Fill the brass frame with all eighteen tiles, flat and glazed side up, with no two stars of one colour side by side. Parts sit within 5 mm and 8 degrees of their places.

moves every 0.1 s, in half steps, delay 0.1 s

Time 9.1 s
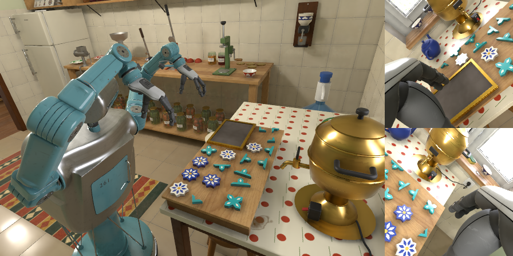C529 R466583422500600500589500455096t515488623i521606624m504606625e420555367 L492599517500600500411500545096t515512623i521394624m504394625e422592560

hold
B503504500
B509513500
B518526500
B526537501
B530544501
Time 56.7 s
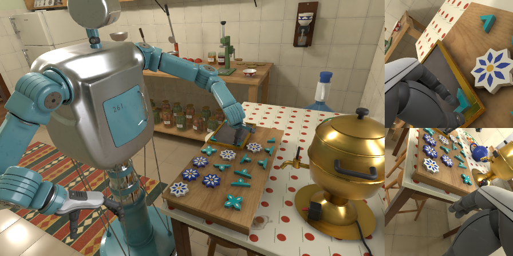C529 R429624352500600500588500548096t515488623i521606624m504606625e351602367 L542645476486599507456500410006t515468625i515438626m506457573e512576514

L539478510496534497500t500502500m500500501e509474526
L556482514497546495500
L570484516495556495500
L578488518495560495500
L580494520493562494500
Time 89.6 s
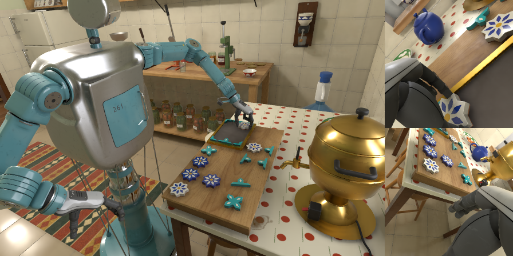C529 R429624352500600500588500548096t515488623i521606624m504606625e351602367 L558648515501600500411501545033t515488625i516425625m506455563e494558569

Lt500501500i501498500
Lt500501500i500498500
Lt500502500i500498500
Lt500503500i500497500m500500501
Lt500501500i500495500m500501505
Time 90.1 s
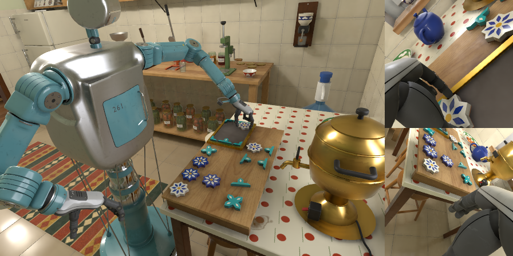C529 R429624352500600500588500548096t515488623i521606624m504606625e351602367 L558648515501600500411501545038t515491625i516421625m506455563e494558569

Lt500499500m500500506
Lt500498500i499497500m500500506
L500490500m500500506
L500476500m500501505
L494468489t500502500i500497500
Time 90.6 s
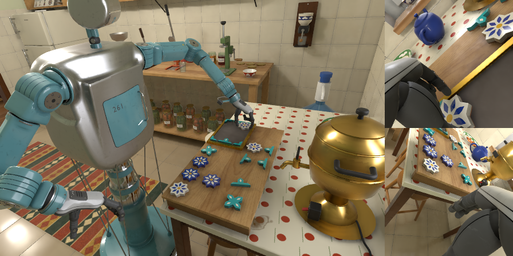C529 R429624352500600500588500548096t515488623i521606624m504606625e351602367 L558645515501600500411501545038t515490625i515417625m506456572e493558570

L482474468500502500500m500500502e500488502
L469482441i500498500e510492492
L458486416500504500500
L449488400500504502500
L444490393500504502500
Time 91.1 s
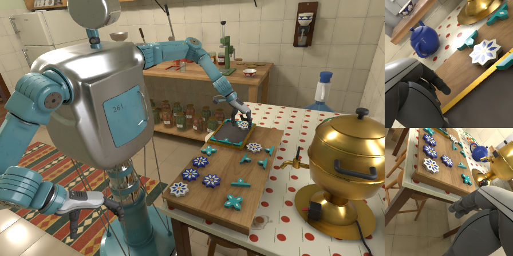C529 R429624352500600500588500548096t515488623i521606624m504606625e351602367 L549640499501600500412501547042t515492625i515414625m506456574e497557567

L441492388500506500500
L442494386e546512436
L442496386500504500500e548514424
L442498386500504500500e546518415
L441502388500506502500e541520408
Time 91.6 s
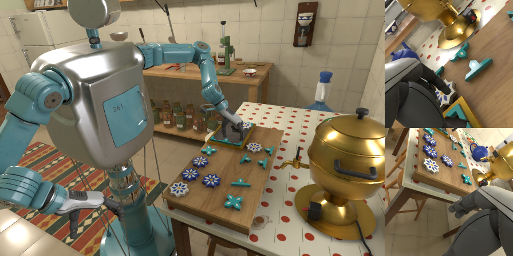C529 R429624352500600500588500548096t515488623i521606624m504606625e351602367 L533639469501600500413501550042t515492625i515414625m506456574e508561549

L442500386500506500500
L441504388500504500500
L441506388500504500500e519526387
L443508388500504500500e509524384
L441510388500506500500e499524384
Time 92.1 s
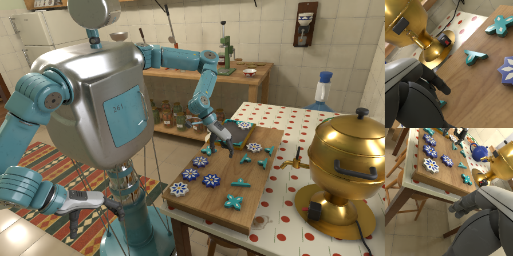C529 R429624352500600499588500548096t515488623i521606624m504606625e351602367 L518640440501600500416500554042t515492625i515414625m506456574e514568521

L444514395e491526392
L452516406500504500500e485524405
L463518429500504500500e482522427
L475514450e485516452
L485512472e489510473
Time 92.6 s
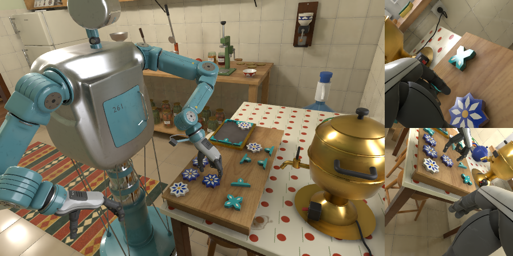C529 R429624352500600500588500548096t515488623i521606624m504606625e351602367 L506644418500600501418500557042t515492625i515414625m506456574e511574498

L494506489
hold
hold
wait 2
L500512500
L500522500
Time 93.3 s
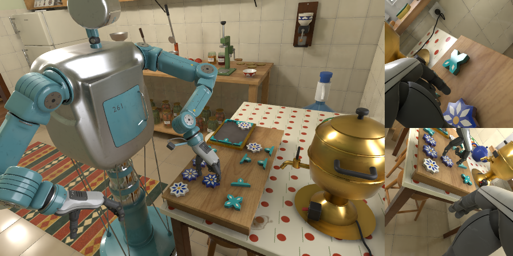C529 R429624352500600500588500548096t515488623i521606624m504606625e351602367 L506645417500600500418500557042t515492625i515414625m506456574e510575496

L500528500
L500524500
L500518500
L500510500t500498500i500502500
Lt500496500i500505500
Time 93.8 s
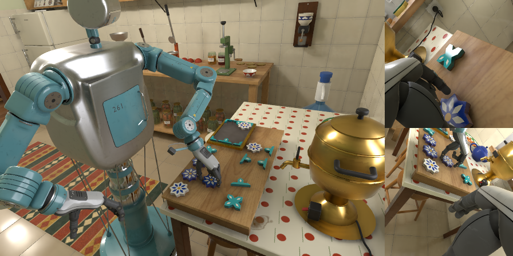C529 R429624352500600500588500548096t515488623i521606624m504606625e351602367 L506651417500600500418500557042t515492625i515415625m506456574e508578496

hold
Lt500496500i500505500
Lt500497500i500505500
Lt500497500i500505500
Lt500501500i500501500
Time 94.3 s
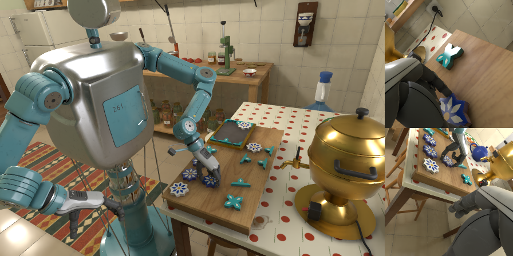C529 R429624352500600500588500548096t515488623i521606624m504606625e351602367 L506651417500600500418500557033t515487625i515421626m506456574e508578496

Lt501495499i501505499m500500499
Lt501489499i501511499m500500497
Lt501484498i501515498
L500498500m500500497
L500490500t501482498i502517497m500500497
L500480502m500500497
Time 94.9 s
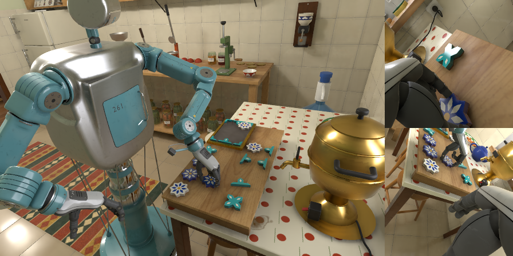C529 R429624352500600500588500548096t515488623i521606624m504606625e351602367 L506650417500600500418500557031t515486624i515424625m506456570e508578496

L503474515m500500497
L510472531i501517497m500500497
L519468557500498502500e521472555
L525466579500496502500m500500497e523466576
L531470600500496500500e519468600
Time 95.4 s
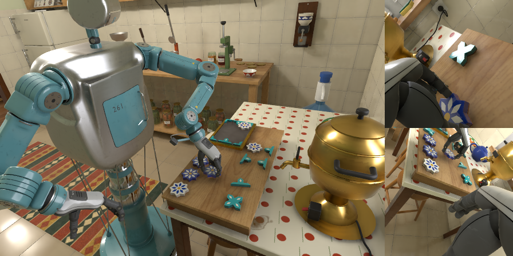C529 R429624352500600500588500548096t515488623i521606624m504606625e351602367 L509643428500600500417500556031t515486625i515424625m506456566e513572508

L534476615e509470616
L536482622500496500500m500499498e499470624
L538486624e486468628
L538490622502496500500e474470625
L540494623502496500500e461472621
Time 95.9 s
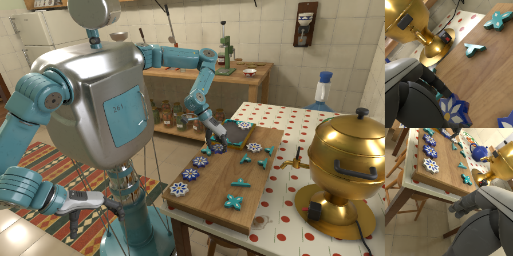C529 R429624352500600500588500548096t515488623i521606624m504606625e351602367 L519638459500600499415501553031t515486625i515424625m506455563e511564540

L545498621502494500500e452472615
L547498622e441474608
L538502624502496500500e432476603
L529504626500496500500
L529508626500494500500
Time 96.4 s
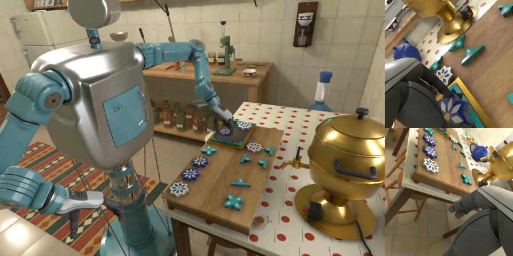C529 R429624352500600500588500548096t515488623i521606624m504606625e351602367 L529638491500600500413500550031t515486625i515424625m506455563e495558568

L535512621
L533514609502496500500
L528516591502496500500
L521514568
L514512544500498498500
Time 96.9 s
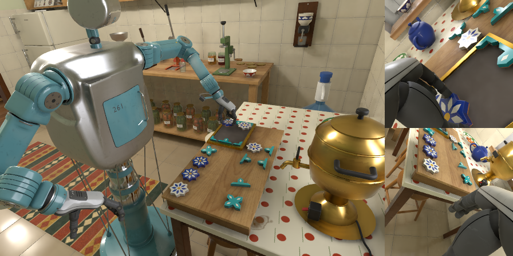C529 R429624352500600500588500548096t515488623i521606624m504606625e351602367 L537642517500600500412500547031t515486625i515424625m506455563e481555580

L506508522
Lt500483497
hold
hold
L502502498
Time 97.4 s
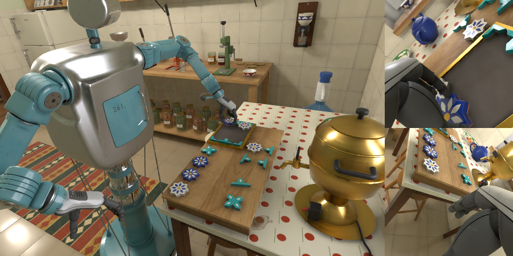C529 R429624352500600500588500548096t515488623i521606624m504606625e351602367 L538643520501600500411500546031t515486624i515424625m506455563e480555581

L502506498
L502512498500502502500
L500518500
L500518502
L501516504
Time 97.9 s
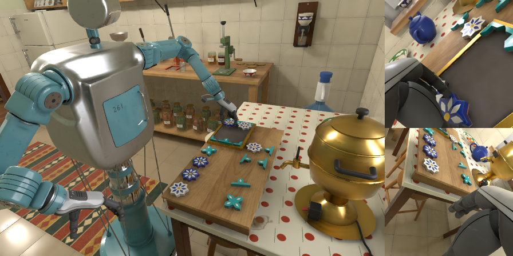C529 R429624352500600500588500548096t515488623i521606624m504606625e351602367 L538646520500600500412500547031t515486624i515424625m506455563e482556580

L504508511
L507504516
L507500518
L507500514
L506500511
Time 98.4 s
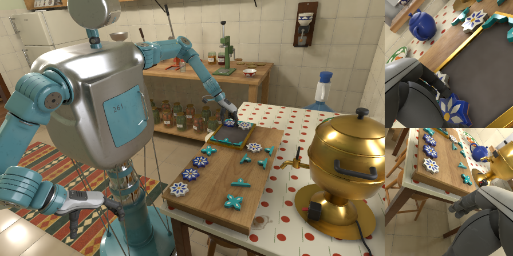C529 R429624352500600500588500548096t515488623i521606624m504606625e351602367 L540647523500600500412500547031t515486624i515424625m506455563e481556580

L505500507
hold
hold
L500500500
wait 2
Lt500492499i501509499
Lt500501500i500501500
Li500499500
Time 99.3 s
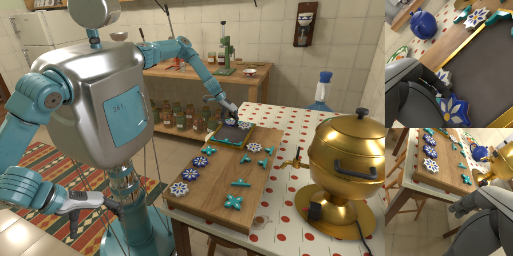C529 R429624352500600500588500548096t515488623i521606624m504606625e351602367 L540648524500600500412500547034t514488624i515423626m506455563e481556580

Lt500501500i500498500
Lt500501500i500498500
Lt500502500i500497500
Lt500503500i500495500m500501504
Lt500501500i500496500m500502507
Lm500502507
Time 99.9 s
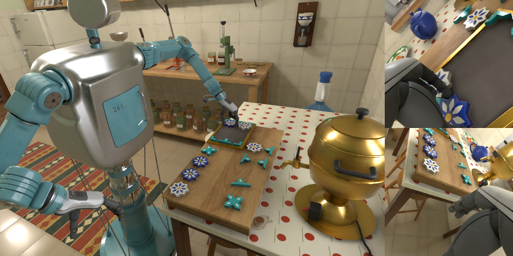C529 R429624352500600500588500548096t515488623i521606624m504606625e351602367 L540648524500600500412500547038t514490624i515418626m506456565e481556580

Lm500500506
L500492500m500499505
L500476500
L504466489500504500500t500502500i500498500
L515470468500512500500
